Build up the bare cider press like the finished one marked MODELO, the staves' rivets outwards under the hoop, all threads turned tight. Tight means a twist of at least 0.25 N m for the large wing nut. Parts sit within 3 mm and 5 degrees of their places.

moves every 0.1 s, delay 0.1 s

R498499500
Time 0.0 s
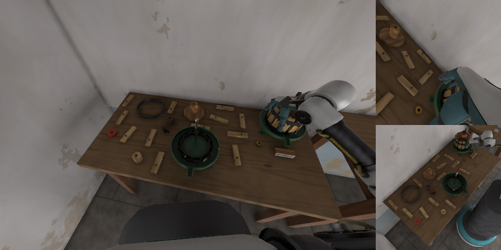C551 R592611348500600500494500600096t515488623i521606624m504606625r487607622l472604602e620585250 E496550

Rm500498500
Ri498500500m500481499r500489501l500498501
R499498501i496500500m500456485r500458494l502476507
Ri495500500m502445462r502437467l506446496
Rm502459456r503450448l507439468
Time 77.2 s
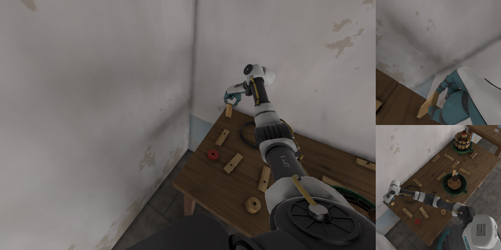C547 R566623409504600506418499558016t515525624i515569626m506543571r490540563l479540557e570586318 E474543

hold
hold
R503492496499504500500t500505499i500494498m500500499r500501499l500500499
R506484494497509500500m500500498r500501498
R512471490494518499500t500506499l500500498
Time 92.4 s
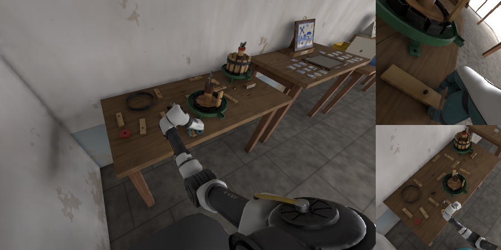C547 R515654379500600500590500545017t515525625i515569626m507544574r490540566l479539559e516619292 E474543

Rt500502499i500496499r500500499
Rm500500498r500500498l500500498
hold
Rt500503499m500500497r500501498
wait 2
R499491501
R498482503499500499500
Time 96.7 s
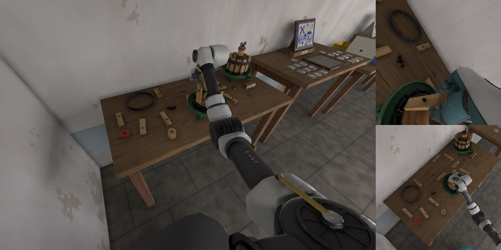C547 R521601420517596520432497573016t515526624i515568625m507545563r490543556l478542551e535587323 E474543

R500499498500500500500
hold
hold
R499500498
R499502498500501500500
R499506498
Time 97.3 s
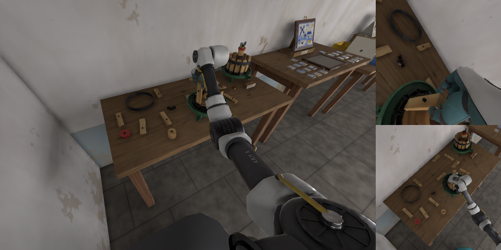C547 R521602420517597520432497573016t515526624i515568625m507545563r490543556l478542551e535588323 E474543

R500507499
R500508499
R500508499
R500507498500500500500
R500505498
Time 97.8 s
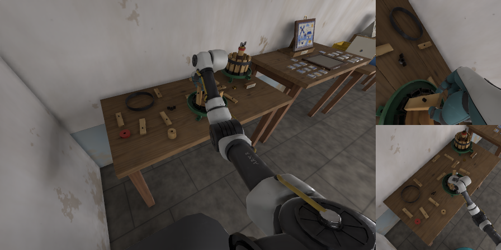C547 R521606420517597519433497574016t515526624i515568625m507545563r490543556l478542551e535590322 E474543

hold
hold
R499498498
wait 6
R499500498
R499502498
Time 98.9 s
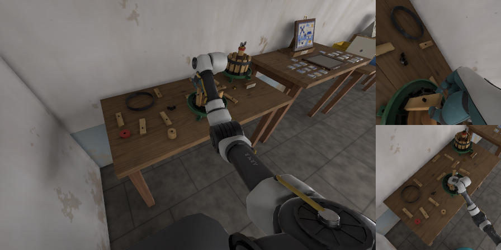C547 R521608420517597519433497574016t515526624i515568625m507545563r490543556l478542551e535591321 E474543

R499506498
R500508499500501500500
R500508499
R500506499
R499502498
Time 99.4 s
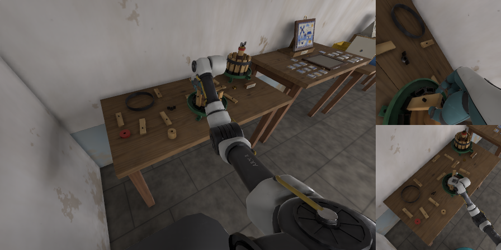C547 R521612420517597519433498574016t515526624i515568625m507545563r490543556l478542551e535592320 E474543

hold
R499498498500500500500
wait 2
Rt500506499i501494499
Rt501500500i500499500
Rt500498500i500502500
Rt500496500i500504500
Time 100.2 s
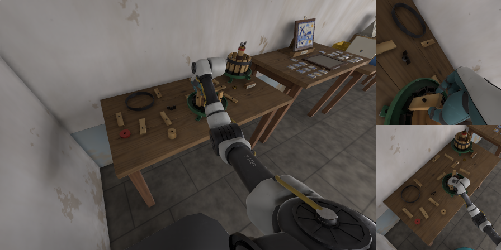C547 R521612420517597519433498574017t515524624i515568626m507545563r490543556l478542551e535593320 E474543

hold
Ri500503500m500500501r500500501l500500501
Rm500499505r500500503l501498503
Rm500498507r500499503l501497504
R500494498m500499507r500498507l500499504
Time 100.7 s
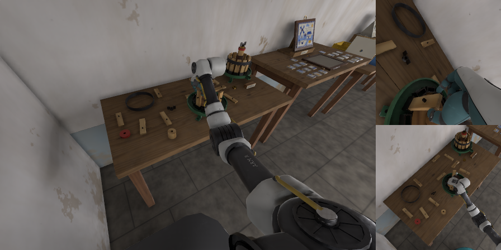C547 R521612420517597519433498574022t515521624i514573626m507544566r490542558l478541553e535592320 E474543

R499488498500499500500m499500506l500499502
R496482495499497499500r499500504l500500502
R490480489498492498500m500500502r500500502l500500502
R482489482497486497500m500500502r500500502l500500502
R475505476497480497500
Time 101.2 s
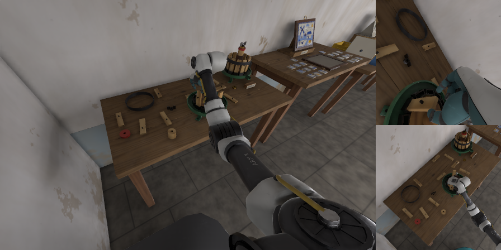C547 R518606417518597518427501568022t515521624i515574626m506543573r490541565l478540558e534590321 E474543

R471524473496477498500l501500501
R470537474496476500500l501500501
R475539479497479502500m500501500
R481532484498484503500l500499501
R488519490499491502500
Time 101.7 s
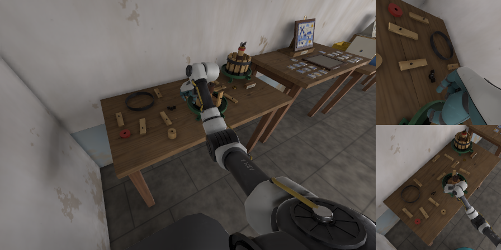C547 R505621407512598519408503539023t515521624i515574626m506543574r490541566l479539559e533598317 E474543

R494508494499496501500
hold
hold
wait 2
R500498499
R500498500
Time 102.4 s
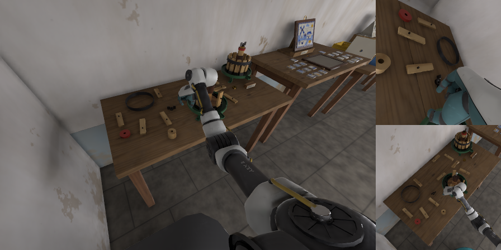C547 R504624406510598518407503536023t515521624i515574626m506544574r490541566l478539560e533599316 E474543

hold
R500498499
hold
hold
B502500503
B508499510
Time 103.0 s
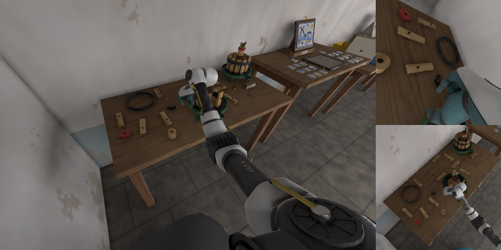C547 R504624406510598518407503536023t515521624i515574626m506544574r490541566l478539560e533599317 E474543

B516497522
B525495534
B533495544
B539494552
B543494558
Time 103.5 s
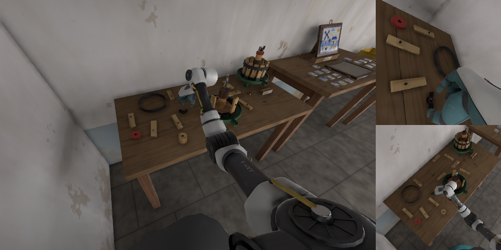C547 R504624407510598518407503536023t515521624i515574626m506544574r490541566l478539560e532598317 E474543

B545494561
B545494561
B543494559
B540494555
B536495549
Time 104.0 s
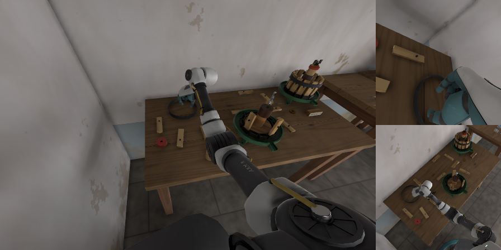C547 R504624406510598518407503536023t515521624i515574626m506544574r490541566l478539560e533599316 E474543

B529496539
B522497530
B513498518
hold
hold
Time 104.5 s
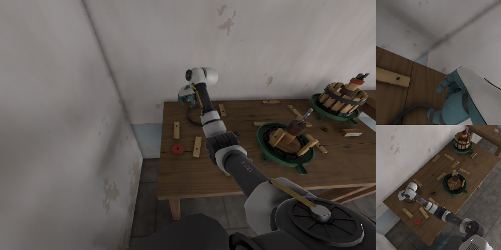C547 R504624405510598518407503536023t515521624i515574626m506544574r490541566l478539560e534599315 E474543

hold
hold
hold
hold
hold
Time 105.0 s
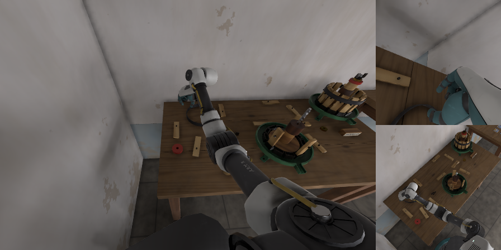C547 R504624406510598518407503536023t515521624i515574626m506544574r490541566l478539560e533598316 E474543

hold
hold
hold
hold
R493505496501495500500t500495500i500504500
R485512493502488500500
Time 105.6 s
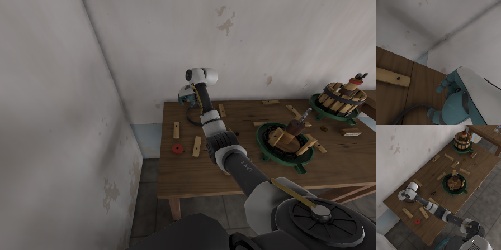C547 R504624406510598518407503536023t515521624i515574626m506544574r490541566l478539560e533599316 E474543

R473524487503479500500
R466530484504473501500
R468529484503475502500
R476521487503481502500
R487509492502490501500
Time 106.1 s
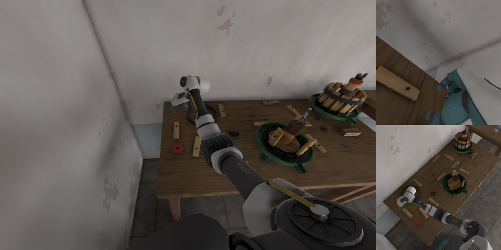C547 R491636401501597525400501502029t515516624i515577626m506544574r490541566l478539560e528600315 E474543

hold
R500498498500499500500
R500498499
hold
hold
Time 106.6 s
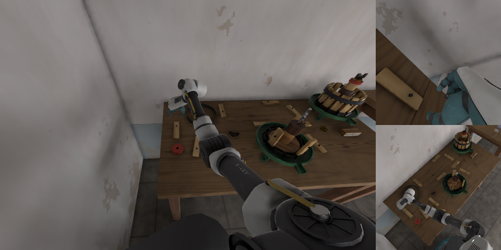C547 R489638400499597526400500495030t515516624i515577626m506544574r490541566l478539560e527600314 E474543

R500505499t500501500i500499500
R500512498
R500523498500501500500
R500529498
R500530498
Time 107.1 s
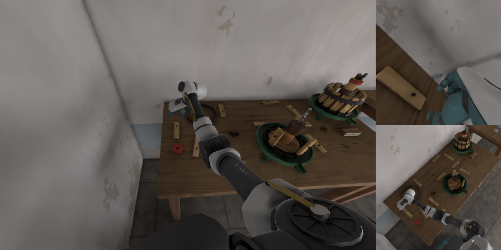C547 R489644400499597526400500496028t515517624i515577626m506544574r490541566l478539560e527601314 E474543

R500525498
R499516499
R499509499
hold
hold
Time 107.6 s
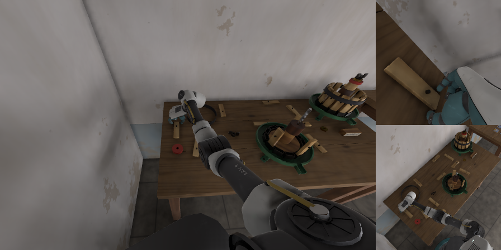C547 R489654400499597526400500496028t515517624i515577626m506544574r490541566l478539560e526601314 E474543

R500499498
hold
hold
Ri501499500
R500498498
Rt501500500
hold
hold
Rt500505500i500494500
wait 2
Rt500504500i500494500
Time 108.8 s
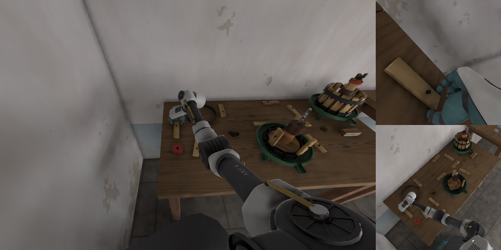C547 R489654400499597526400500496022t515521624i515572626m506544574r490541566l478539560e527601314 E474543

Rt500504500i500494500
Rt500504500i500493500
Rt500504500i500493500
Rt500502500i501495499
Rt500502499m500500498r500500498l500501498
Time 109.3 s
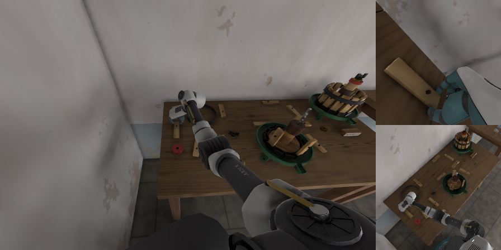C547 R489654400499597526400500496017t515524625i515568626m506544574r490541566l478539560e527601314 E474543

Rm500500497
Rt500503499r500500497
hold
hold
R500491497499501500500
R500482495498501499500
